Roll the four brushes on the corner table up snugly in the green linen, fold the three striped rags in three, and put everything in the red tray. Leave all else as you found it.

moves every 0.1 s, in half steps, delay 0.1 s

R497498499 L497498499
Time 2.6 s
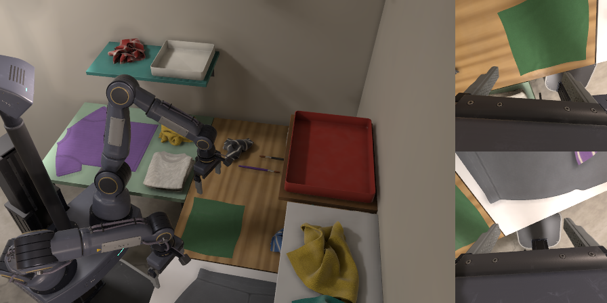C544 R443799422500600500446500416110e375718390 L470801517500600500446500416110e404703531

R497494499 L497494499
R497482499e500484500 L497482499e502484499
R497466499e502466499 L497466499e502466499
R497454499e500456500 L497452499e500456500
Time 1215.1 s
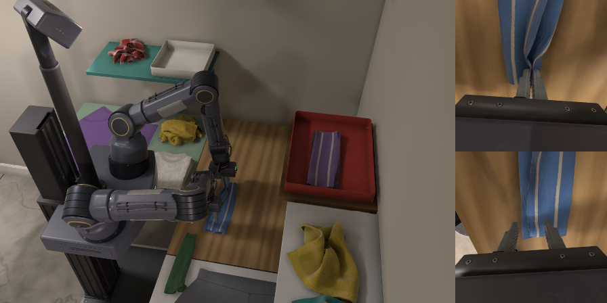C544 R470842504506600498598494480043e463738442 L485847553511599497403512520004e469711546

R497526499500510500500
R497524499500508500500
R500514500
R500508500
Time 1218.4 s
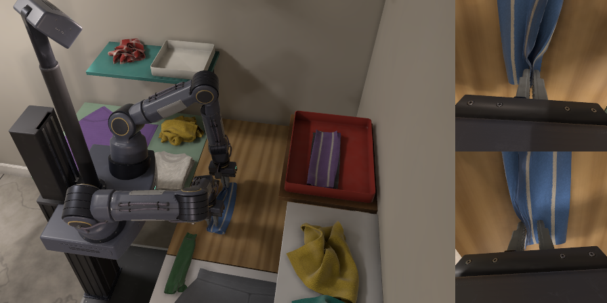C544 R473849504510599497596489474018e464742444 L485847553511599497403512520004e470711546

R502500499501500497506
R502498499
R501498497500500500506
R501498497
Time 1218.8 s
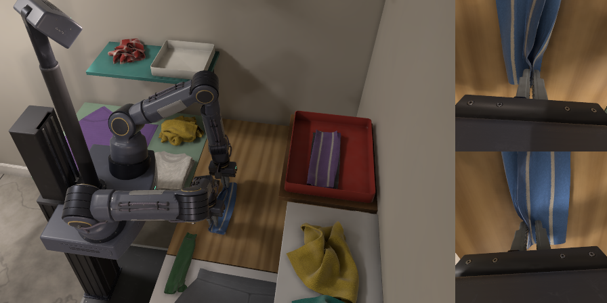C544 R473848504511599497596488474010e464742444 L485847553511599497403512520004e470711546

R502498499500500500506
R502498499
R502500499500500500506
hold
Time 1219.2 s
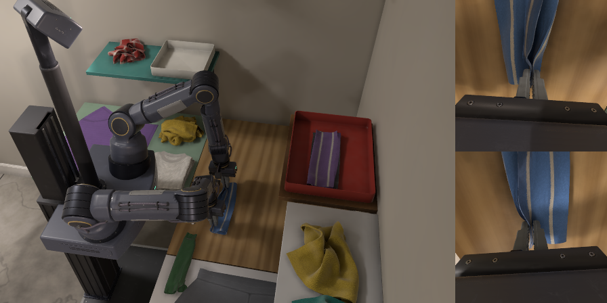C544 R474848503511599497596489474007e464741444 L485847553511599497403512520004e469711546

R499502498500500500506
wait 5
R501486497500496500500 L500488500
R505468497500494500500e497486488 L502474499
R508458498499494498506e496480486 L502464496
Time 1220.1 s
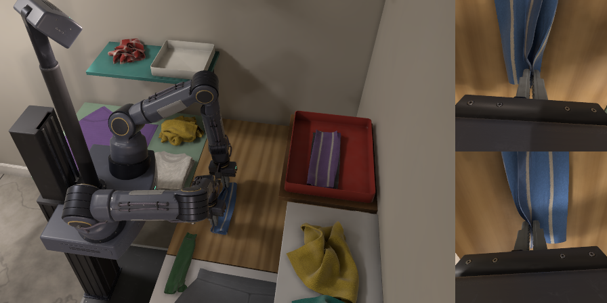C544 R474847503511599497596488475005e463741443 L486846553511599497403512520003e469710545

R506454499499494498506 L502460496501500497500
R506454499 L503458498
R504456500500498500500 L503458498
R503458498 L503458498
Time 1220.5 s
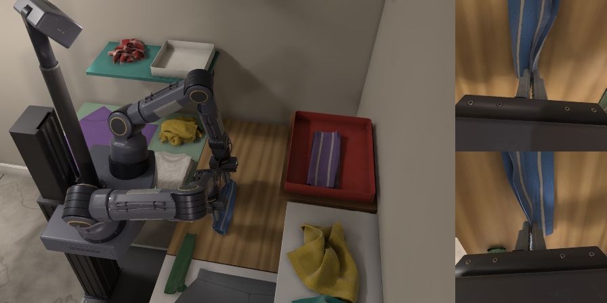C544 R476838503512599497597488479003e462735440 L487838552512599497403513520003e465704539

R503456498 L503458498
R503462498 L503462498
R502468499 L503466498
R500480500 L502480499
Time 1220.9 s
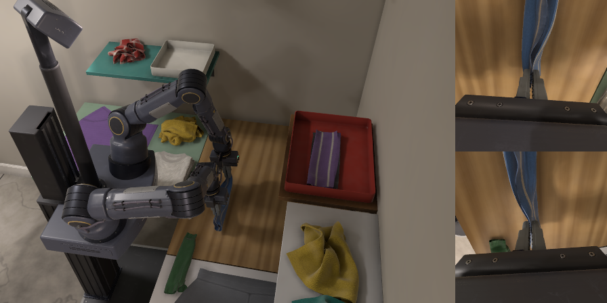C544 R478829503512599497597488480003e461729439 L488829552512599497403513521003e459699531

hold
hold
hold
hold
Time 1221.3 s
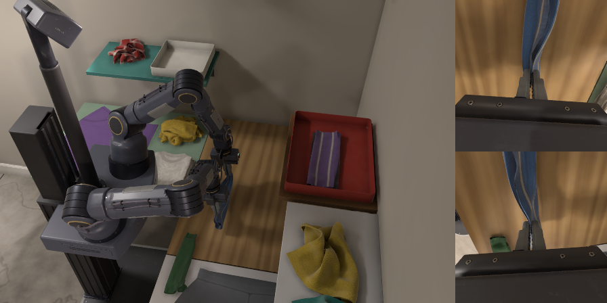C544 R478827503512599497597488480003e460728438 L488827552512599497403513520003e458697529

hold
hold
R502476496501500497500e495492489 L502476499
R506454494 L507452496499500498500
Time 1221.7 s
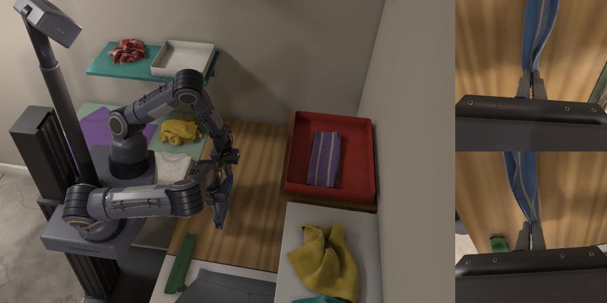C544 R478826503512599497597488480003e460728438 L488826552512599497403512520003e458697529

R509438492500500496500 L508436493500500496500
R512432493 L509432492500500496500
R510426494498500497500 L510428494500500496500
R512422493498500497500e481462484 L512424493500500496500
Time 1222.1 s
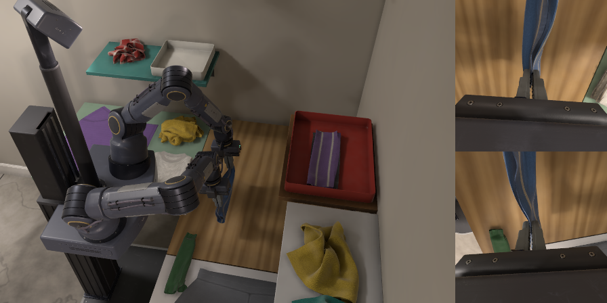C544 R480813501514599497597485480003e457720435 L491813551515599497403515521003e449691524

R512418493500500496500e480464482 L514418492500500496500
R513418490500500496500e478464483 L514418492
R515416491500500496500e476462487 L515416491498500497500
R515418491498500497500e478464490 L516418492500500496500
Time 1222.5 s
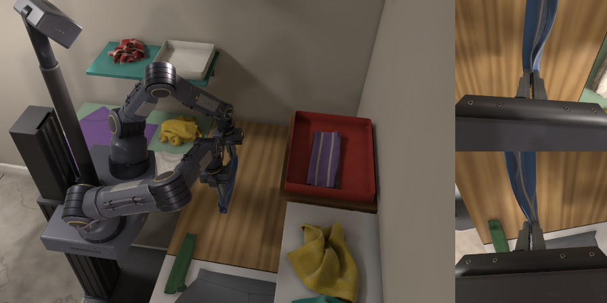C544 R483795500517598497596482480003e453712431 L494795549517598497404518521003e438684519

R516420492498500497500e479468492 L516420492500500496500
R518422491499500494500e480470494 L518422491500500496500
R518426491499500494500e480474494 L518426491499500494500
R520428490499500491500e481474495 L520428490498500492500
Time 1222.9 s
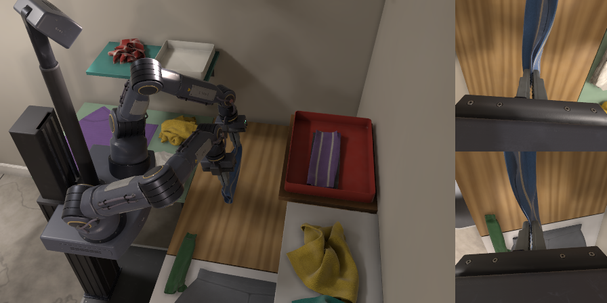C544 R487779498521598496596479480003e448705429 L498779547521598496404521520003e429680517

R523428491498500489500e479474496 L520430490497500490500
R522430489498500489500e481476500 L523430491498500489500
R524430490498500489500e483478499 L527430491498500489500
R526430489498500489500e484480500 L526430489498500489500
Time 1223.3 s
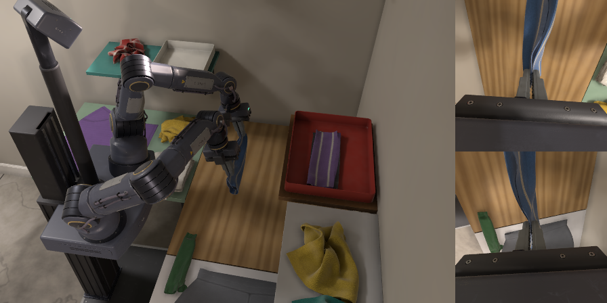C544 R492763496527596495594472480003e443699429 L503763545527596494406528520003e422677518

R529432490498500489500e486484504 L526432489498500489500
R530430489498500489500e487484506 L530430489497500488500
R530434489498500489500e490486506 L530434489498500489500
R532434490497500488500e492488507 L533436489497500490500
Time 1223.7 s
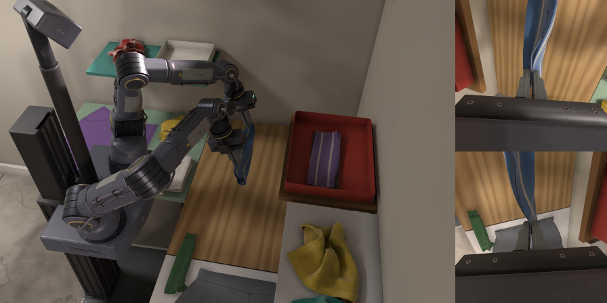C544 R499749493534594494592465481003e440695429 L509749543535593493409536519003e418675518

R532440490498500489500 L533440489497500490500
R534440491500500488500 L534440491497500488500
R535444488499500487500 L533442489497500488500
R535442488498498485500 L535442488496500486500
